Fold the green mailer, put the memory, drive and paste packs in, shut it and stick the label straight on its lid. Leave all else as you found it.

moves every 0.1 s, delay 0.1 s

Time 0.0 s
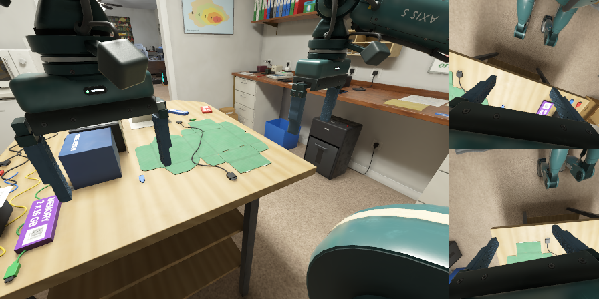C529 R547542346500600500420500440110e603510302 L467541301500600500420500440110e417498246 E463529

hold
R500499500 L500499500
R500495500e500495500 L500495500e500495500
R500490500e500489500 L500489500e500489500
R500485500e500484500 L500485500e500484500
R500481500e500481500 L500481500e500481500
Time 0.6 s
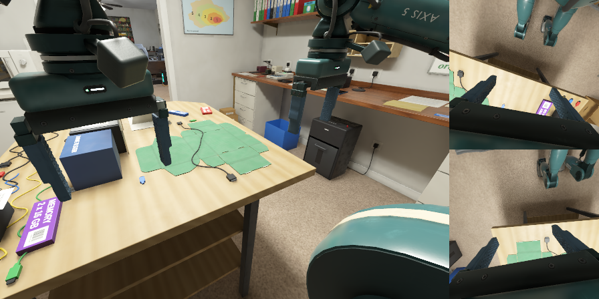C529 R547541346500600500420500440110e603510302 L467541301500600500420500440110e417498246 E463529

R500476500e499478500 L500477500e501479500
R500474500e498477500 L500474500e501478500
R500476500e499477500 L500475500e501478500
R500479500e500479500 L500479500e500478500
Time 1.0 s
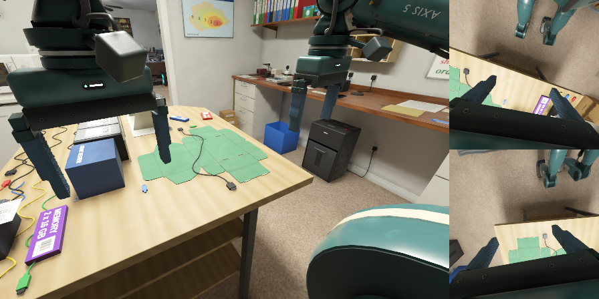C529 R547540347500600500420500440110e602508302 L467539301500600500420500440110e418497246 E463529

R500480500e500480500 L500481500e500479500
R500480500e500480500 L500480500e500480500
R500480500e500480500 L500480500e500480500
R500480500e500480500 L500480500e500480500
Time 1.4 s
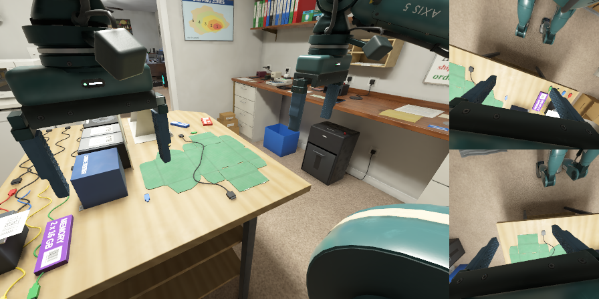C529 R547540346500600500420500440110e602509301 L467539301500600500420500440110e418498246 E463529

R500481500e500480500 L500481500e500480500
R500480500e500480500 L500479500e500480500
R500480500e500480500 L500480500e500480500
R500480500e500480500 L500480500e500480500
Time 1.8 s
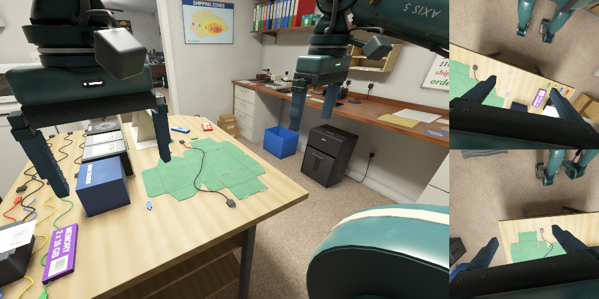C529 R547540346500600500420500440110e602509301 L467539301500600500420500440110e418498246 E463529

R500481500e500481500 L500481500e499481500
R500481500e500481500 L500481500e500481500
R500480500e500481500 L500481500e500481500
R500480500e500480500 L500480500e500480500
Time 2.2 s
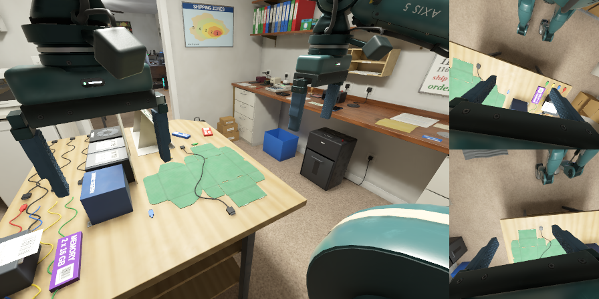C529 R547540346500600500420500440110e602509301 L467539301500600500420500440110e418498246 E463529

R500480500e500480500 L500480500e500480500
R500481500e500480500 L500481500e500480500
R500481500e500480500 L500481500e500480500
R500481500e500481500 L500481500e500480500
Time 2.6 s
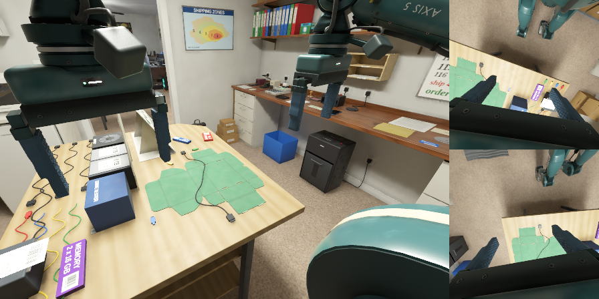C529 R547540346500600500420500440110e602508301 L467539301500600500420500440110e418497246 E463529

R500482500e501482500 L500482500e499481500
R500485500e502483501 L500485500e498482501
R500490500e502488501 L500490500e498486501
L500495500
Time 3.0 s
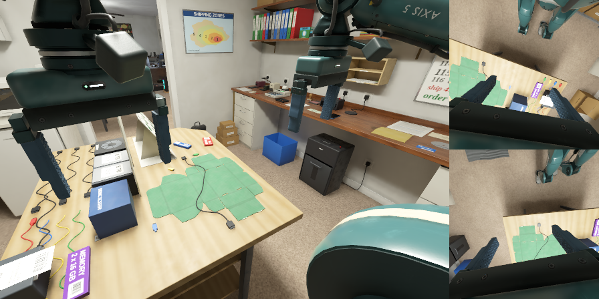C529 R547541346500600500420500440110e603510302 L467540301500600500420500440110e417498246 E463529

R500499500
hold
L500499500
hold
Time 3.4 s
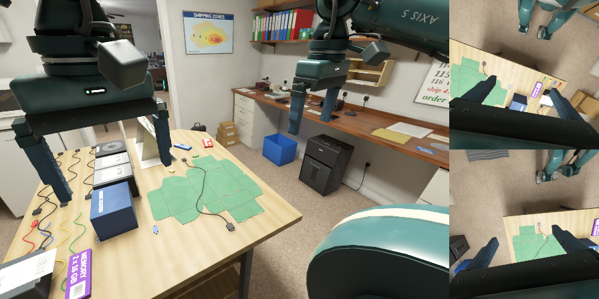C529 R547542346500600500420500440110e603511302 L467541301500600500420500440110e417498246 E463529

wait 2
L502500500500499498500
L506501500500497494500
L510502500500496491500
L513502499500494488500
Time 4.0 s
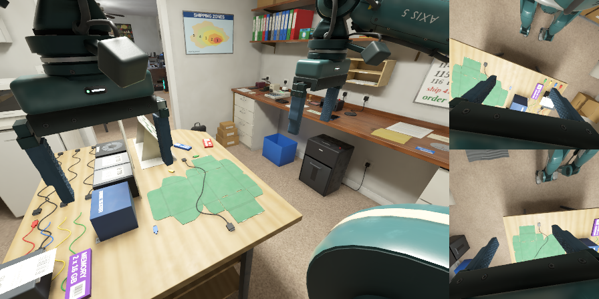C529 R547542346500600500420500440110e603511302 L468541301504600500421504438110e416499246 E463529

L517500499499492485500e489506497
L519498499498490481500e487507496
L522495498497488478500e483511495
L523490498496485475500e481514495
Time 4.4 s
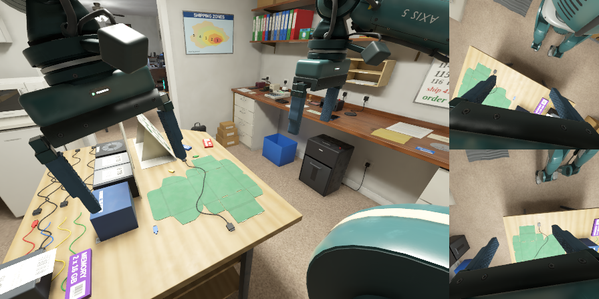C529 R547542346500600500420500440110e603511302 L476541301531595501434522428110e409503245 E463529

L524485499494483472500e480515494
L523480500491481469500e479517493
L520474501488479467500
L515467503484478465500
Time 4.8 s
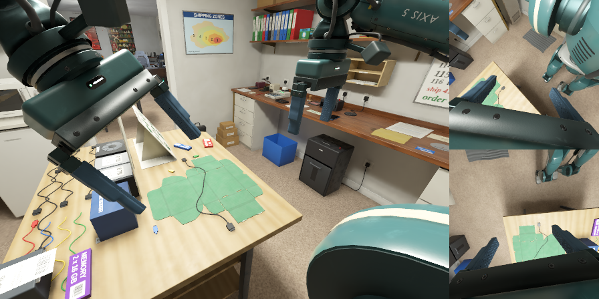C529 R547542346500600500420500440110e603511302 L487534300567574505470534411110e400511242 E463529

L508462506481477463500
L499458510477476461500
L489456513474476459500
L478457517471476458500
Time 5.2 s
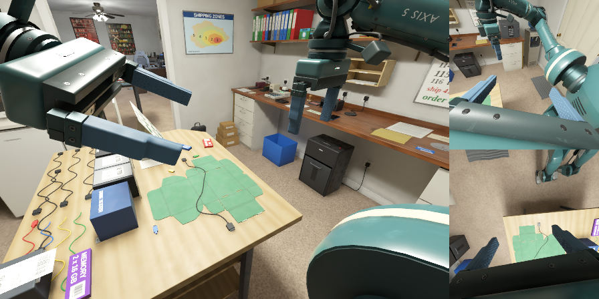C529 R547541346500600500420500440110e603510302 L488516304594530519518507402110e390522237 E463529

L466461521468477457500
L454468523466478455500
L443478525464479454500
L435490525463480453500
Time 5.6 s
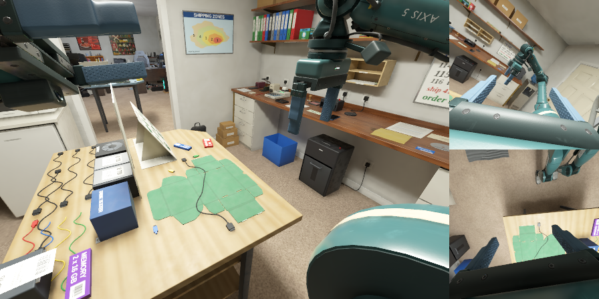C529 R547541346500600500420500440110e603511302 L472501313586484549532442425110e382533227 E463529

L430504524463480452500
L427519520463481452500
L426534514464481452500
L428547507464480453500
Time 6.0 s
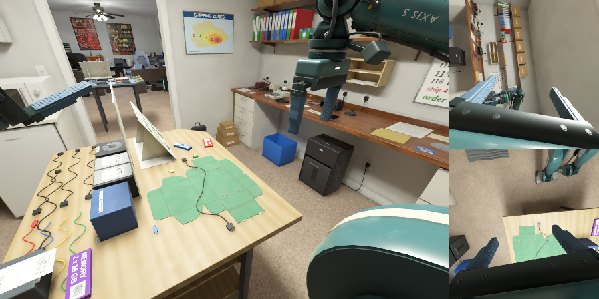C529 R547541346500600500420500440110e603511302 L445503321553471580494405470110e378542217 E463529

L433558499465479455500
L439568491466478456500
L447577482466478458500
L455583473466477461500
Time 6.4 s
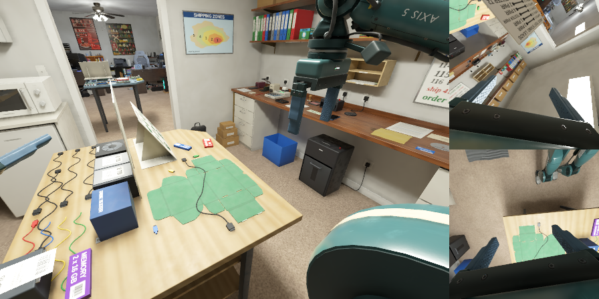C529 R547541346500600500420500440110e603511302 L415528321511498599433426506110e375552203 E463529

L464586464466476465500
L473585455466475468500
L482581447466475471500
L490573442467476475500
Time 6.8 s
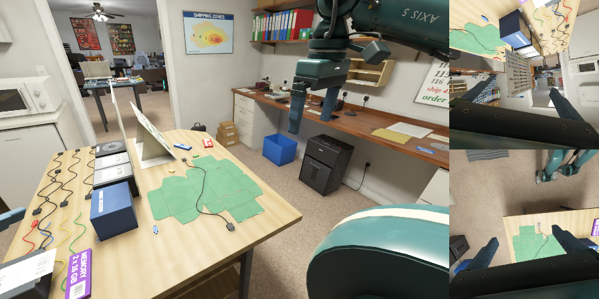C529 R547541346500600500420500440110e603511302 L399565305489548587403476500110e376555191 E463529

L496564439469478479500
L501553438470480482500
L504543439472481485500
L507533443475483487500
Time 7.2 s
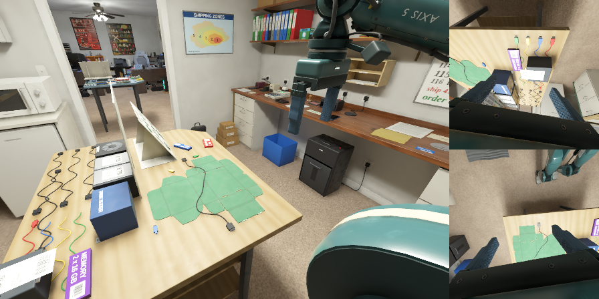C529 R547541346500600500420500440110e603510302 L397594279488586550405504471110e377556182 E463529

L508525449477486490500
L508518455480489492500
L507513463484491494500
L505508470487493496500
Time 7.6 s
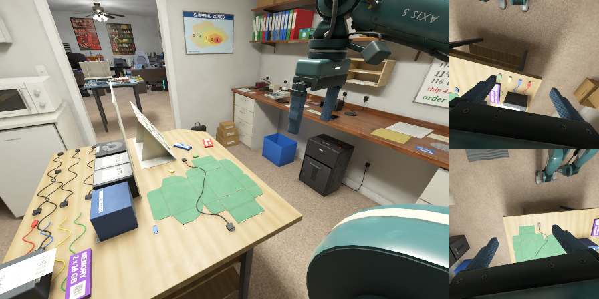C529 R547541346500600500420500440110e603510302 L400605255496599516415505448110e379556176 E463529

L504505478490494497500
L503503487494496498500
L502501494497499499500
hold
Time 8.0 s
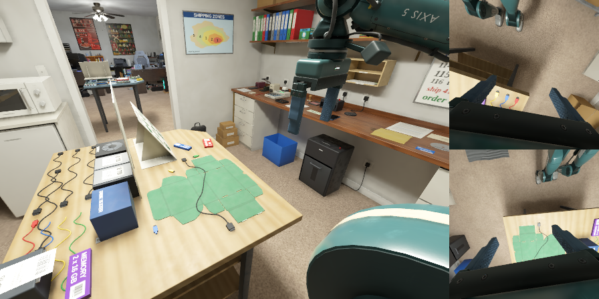C529 R547541346500600500420500440110e603510302 L402608245500600501420501440110e379555173 E463529

hold
hold
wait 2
R501502501
R502506501500502500500
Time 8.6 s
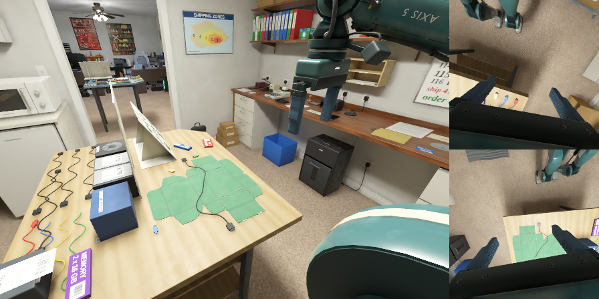C529 R547542346500600500420500440110e603511302 L402608245500600500420500440110e379556173 E463529

R504511502499504500500
R506517503499505500500
R507524504499506501500e507515502
R506530504498506501500e508519503
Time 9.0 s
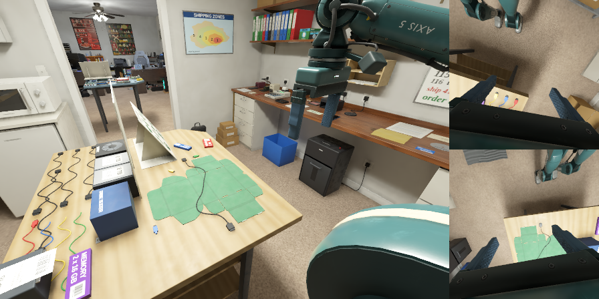C529 R549548347500600499417499445110e605516302 L402608245500600500420500440110e379555173 E463529

R504535503497506500500e507521505
R501539502497506500500e506525507
R497542500497506500500e505529509
R491545498498505500500e502532512
